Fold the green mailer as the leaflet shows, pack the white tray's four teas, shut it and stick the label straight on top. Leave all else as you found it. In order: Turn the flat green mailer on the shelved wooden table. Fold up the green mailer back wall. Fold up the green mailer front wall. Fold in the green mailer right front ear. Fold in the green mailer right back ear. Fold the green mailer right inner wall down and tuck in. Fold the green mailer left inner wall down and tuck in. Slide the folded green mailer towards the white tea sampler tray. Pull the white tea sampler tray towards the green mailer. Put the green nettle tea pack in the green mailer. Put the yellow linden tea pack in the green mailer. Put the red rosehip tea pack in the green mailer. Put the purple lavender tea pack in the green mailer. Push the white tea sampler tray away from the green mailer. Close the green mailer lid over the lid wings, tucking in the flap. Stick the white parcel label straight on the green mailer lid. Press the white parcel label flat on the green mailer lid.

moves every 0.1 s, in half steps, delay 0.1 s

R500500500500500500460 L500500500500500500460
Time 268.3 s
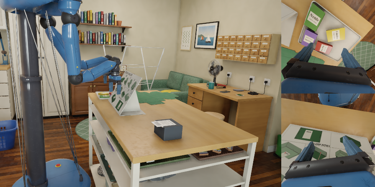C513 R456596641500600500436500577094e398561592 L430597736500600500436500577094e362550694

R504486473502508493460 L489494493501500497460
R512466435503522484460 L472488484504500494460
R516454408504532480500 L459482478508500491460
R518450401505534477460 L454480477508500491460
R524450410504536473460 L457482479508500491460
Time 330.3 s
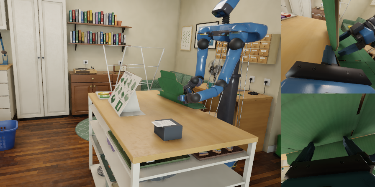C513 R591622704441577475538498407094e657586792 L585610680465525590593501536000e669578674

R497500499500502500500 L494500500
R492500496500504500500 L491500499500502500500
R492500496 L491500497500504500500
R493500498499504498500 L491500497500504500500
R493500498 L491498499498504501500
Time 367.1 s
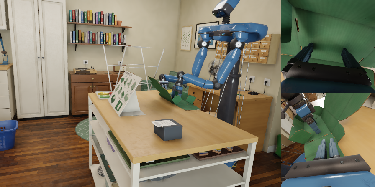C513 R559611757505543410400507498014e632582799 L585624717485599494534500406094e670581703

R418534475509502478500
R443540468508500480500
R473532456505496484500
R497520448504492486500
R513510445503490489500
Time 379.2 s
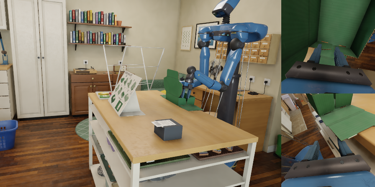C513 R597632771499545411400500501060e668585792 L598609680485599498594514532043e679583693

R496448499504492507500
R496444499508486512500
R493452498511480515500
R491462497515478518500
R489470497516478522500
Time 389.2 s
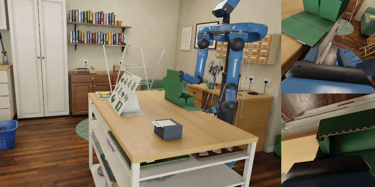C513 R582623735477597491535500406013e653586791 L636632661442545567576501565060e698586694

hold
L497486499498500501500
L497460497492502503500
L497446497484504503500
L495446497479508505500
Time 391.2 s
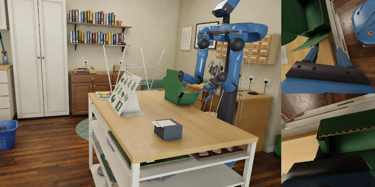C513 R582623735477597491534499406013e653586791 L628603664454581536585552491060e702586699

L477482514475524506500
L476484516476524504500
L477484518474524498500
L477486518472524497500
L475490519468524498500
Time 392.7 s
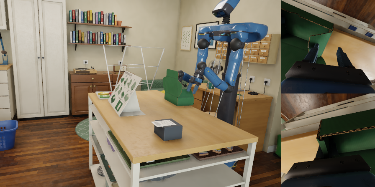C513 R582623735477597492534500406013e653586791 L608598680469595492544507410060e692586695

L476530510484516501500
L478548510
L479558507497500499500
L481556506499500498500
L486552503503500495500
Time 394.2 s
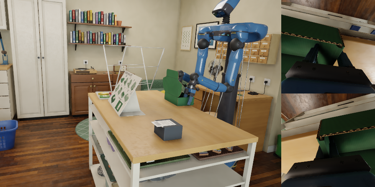C513 R582623735477597492534500406013e653586791 L602622681477597490537499407060e692586695

L493502485492502496460
L494500487492502496500
L494500487493504498460
R501516504 L497500484491502499460
L499504484493500498500
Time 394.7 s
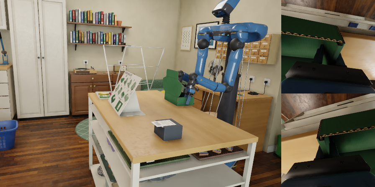C513 R582623734477597491534499406013e653586791 L601621679479597486534494406022e690585695

hold
hold
hold
hold
L499514496492498496504
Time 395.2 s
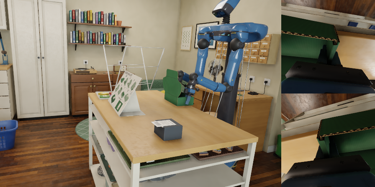C513 R582623734477597492533500406013e653586791 L601622678478597487533495406014e690585695

L498524494492498496500
L500534494
L500542494
L500542494495498497504
L501538496
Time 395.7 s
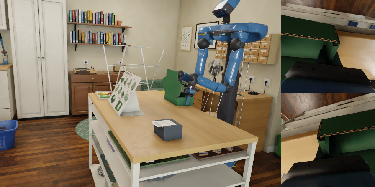C513 R582623734477597492533500406013e653585790 L601623678477596487533494406015e690585695

L500526500503498497504
L497518505511498501500
L499516503506498500504
hold
hold
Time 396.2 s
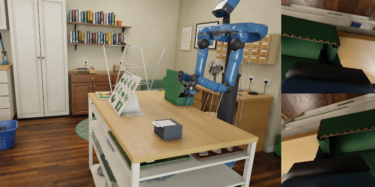C513 R582623734477597492533500406013e653586791 L601623679476597491533500406013e691586695

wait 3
L498516501501498497490
R501512504 L498512501
R501488502 L501488502
R501458502500498500500 L500460500499498498500
R496436495 L496438495498500501500
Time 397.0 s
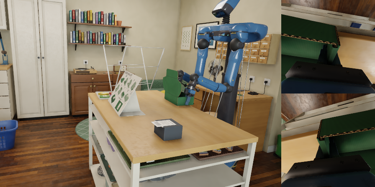C513 R582621735478597492534500406013e653586791 L601621679476597492533500406013e691586695

R491434486 L496436489
R479442469 L485444473500498500500
R464452451 L471452457500498500500
R452466438499498498500 L460464444500498500500
R447476431499496498500 L453474436500496500500
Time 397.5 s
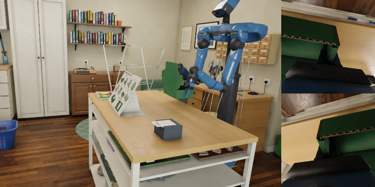C513 R575605725477597492535500407013e640582779 L595605669476597491535500406013e679583691

R447478429 L452478434
R449476431498498501500 L454476433499498503500
R450476432498496501500 L457474434499496503500
R454478437 L458476438
R472486461 L472486461498498501500
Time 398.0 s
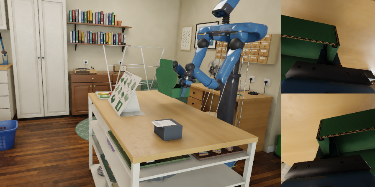C513 R560599705478597491538500408013e625573763 L583599651477597490538500408013e663577682

R490496489
hold
R503498503
L503498501
hold
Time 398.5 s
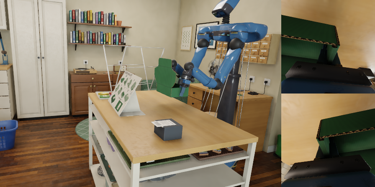C513 R559598704478597490539499408013e624572762 L582598650477597490539499408013e662577682

R502502499
R503500501
hold
hold
R503500501
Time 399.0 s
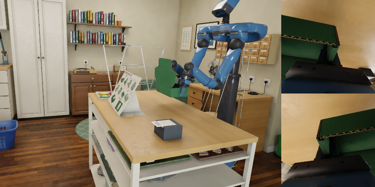C513 R559598704478597490538500408013e625572762 L582598649477597490538499408013e662577681

hold
B502499500
B507495500
B514489500
L494500502498498501500 B520483500
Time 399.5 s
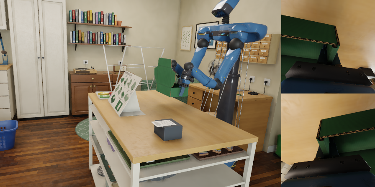C513 R557598705477597491538500408013e621572763 L579598650476597490538500408013e658577683

L492502503 B525480500
B528478500
B530477500
B528478500
B524481500
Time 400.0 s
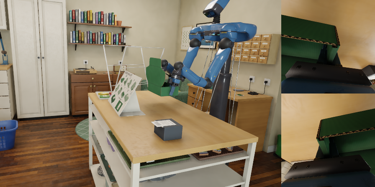C513 R537599711478597490538499408013e602572768 L559598656477597489538499408013e640577688

B519484500
B513489500
B506495500
hold
hold
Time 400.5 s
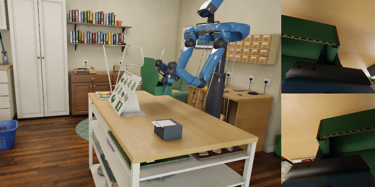C513 R529599713478597490538499408013e595572771 L551598659477597489538499408013e632577691

hold
hold
hold
hold
hold
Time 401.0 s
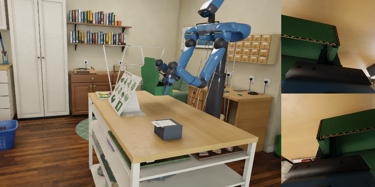C513 R529599713478597490538499408013e595572771 L552598658477597489538499408013e632577690

hold
hold
R500506500e500508500 L500506500e500508500
R500522500e500522500 L500520500e500522500
R500536500e500536500 L500536500e500536500
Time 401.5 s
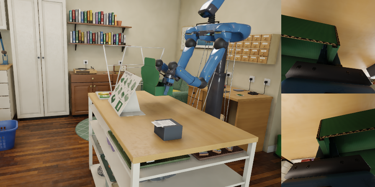C513 R530600713478597490538499408013e595573771 L552599658476597489538499408013e632577690

R500546500e503542501 L500548500e503542501
R500550500e503542503 L500550500e503542501
R503542501e501540502 L500542500e502540499
R503538501e500540500 L501538502e500540500
R500536500e500540500 L500536500e500540500
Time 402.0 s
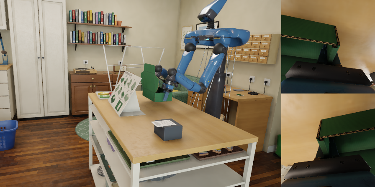C513 R530614713478597490538500408013e595586771 L552613658477597489538499408013e633591691

R500528500e497538497 L500528500e495538497
Re497522497 Le495522497
hold
hold
hold
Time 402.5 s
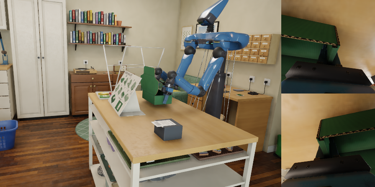C513 R530617713478597490538500408013e595591771 L552617658477597489538499408013e632596690

hold
R497520499 L495522497
R493538498 L491540497500500500500
R496534499 L493534498
R500520500 L497520499
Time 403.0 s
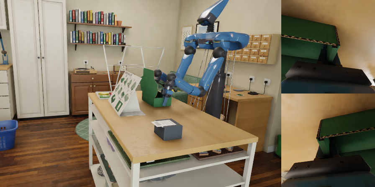C513 R529622712478597491538500407013e595591771 L551622658477597490538499408013e633596691

R503508501 L500508500
hold
L500506500
hold
R499500498500500500500 L499500498
hold
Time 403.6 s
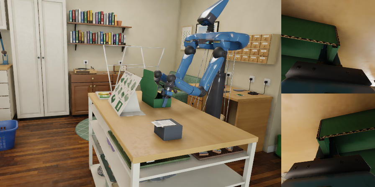C513 R529623712478597491538500407013e596592771 L551623658476597490538499407013e634596691

hold
R500500500
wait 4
R500500500500500500540 L500498500498498501523
R500500500500500500540 L500500500500500500500
R500500500500500500540
R500500500500500500540
R500500500500500500540
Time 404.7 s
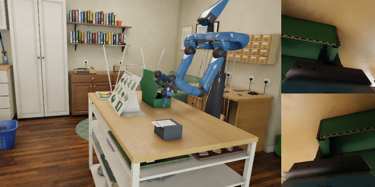C513 R529623712478597491538500407017e595591771 L551623658476597490538500407023e634596691

R500498500500500500540
R500498500500500500540
R500500500500500500534
hold
hold
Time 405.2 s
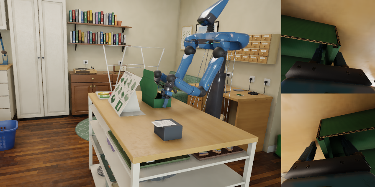C513 R528624712478597491538500407094e595591771 L551623658476597490538499408036e634596691

R503498501 L500498500
R503474501 L500476500
R501436502 L500442500499500503500
R498410501499500503500 L501420502498500507500
R501402502497500505500 L501412502497500509500
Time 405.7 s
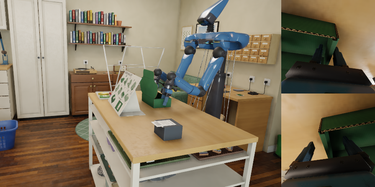C513 R529617712478597491538500407094e594590770 L550617658476596489538499408036e632595690

R491418524497500509500 L503414491496506512500
R475446557496500512500 L507422477498516518500
R461476585496502514500 L512440460503528520500
R455500599496504514500 L516462446508540523500
R443510595496504514500 L518474439510544522500
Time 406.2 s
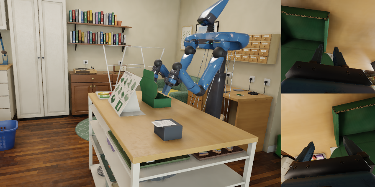C513 R522599727467594487537500407094e592592776 L553595651459591494522504403036e631593682

R427514584495504516500 L519476439510544522500
R410516560496504518500 L516482454508532516500
R394520531495502516500 L506492481503514509500
R384518514494502515500
R384518505496502512500
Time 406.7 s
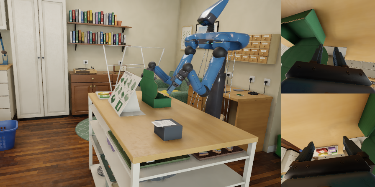C513 R498603743454587483535500406094e586591784 L556590640446583513493511401036e634592674

R384518501496502512500
R384518499496502514500 L502500499
R386516498496502514500
R386516500496502512500
R392514500496502512500
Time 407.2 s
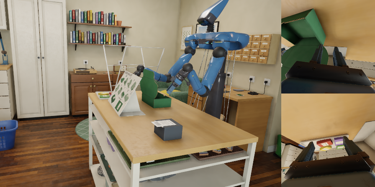C513 R469608743445581481533501406094e573582783 L556590640446583513493511401036e634592674

R405512500496502512500
R417512498495502510500
R449506498
hold
hold
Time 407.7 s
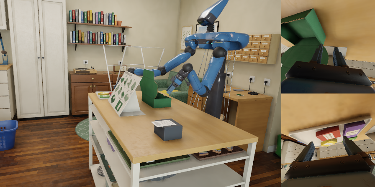C513 R445612744438576479531500405094e557564781 L556591640446583513493511401036e634592674

R501498497
hold
hold
hold
R502504499
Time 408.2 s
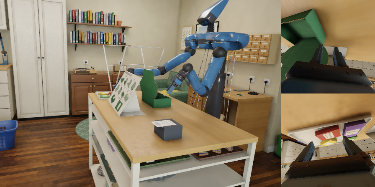C513 R445612744438576479531500405094e557564781 L556591640446583513493511401036e634592674

R502508499
R502510499
R501510497
R501512497
R500510500
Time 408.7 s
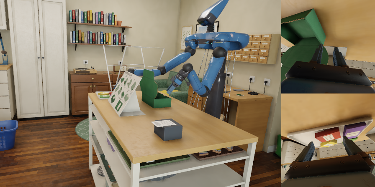C513 R445614743438576479531500405094e557564781 L556590640446583513493511401036e634592674

R500508500
R500510500
R500510500
R500510500
R500510500
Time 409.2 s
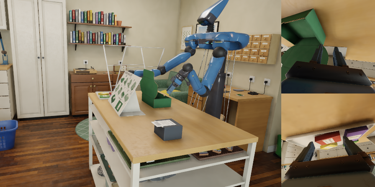C513 R445617743438576479531500405094e557563781 L556591640446583513493511401036e634592674

R500510500
R500508500
R503510501
R502510499
R500510500
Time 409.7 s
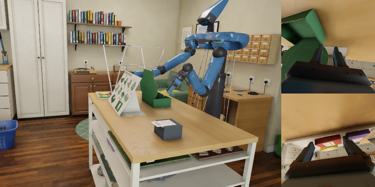C513 R445621743438576479531500405094e556563780 L556591640446583513493511401036e634592674

R500506500
hold
hold
hold
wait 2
R501498502
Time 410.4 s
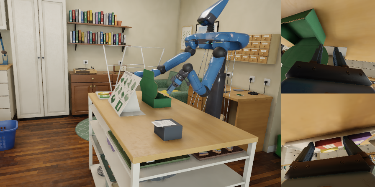C513 R445622743438576479531500405094e556562780 L556591640446583513493511401036e634592674

hold
hold
hold
R509498503
R522498509502500499500
R534500514501500497500
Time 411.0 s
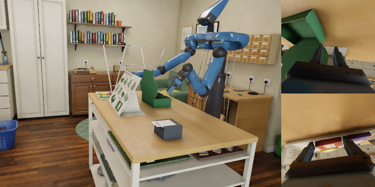C513 R447622744438576479531500405094e559567781 L556591640446583513493511401036e634592674

R541500516501500496500
R553504520502500493500
R561504524502500493500
R566504526502500493500
R566504526502500493500
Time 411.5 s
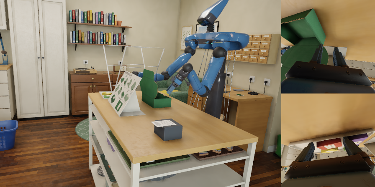C513 R458621748441578480532500405094e569579785 L556591640446583513493511401036e634592674

R566506526502500493500
R566506526504500492500
R566506526504500492500
R566506526501500491500
R566506526501500491500
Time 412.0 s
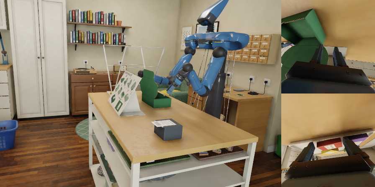C513 R478621756445582482532500405094e585592791 L556591640446583513493511401036e634592674

R566506526504500492500
R566506526504500492500
R564506527504500492500
R551506521502500493500
R537504515502500493500
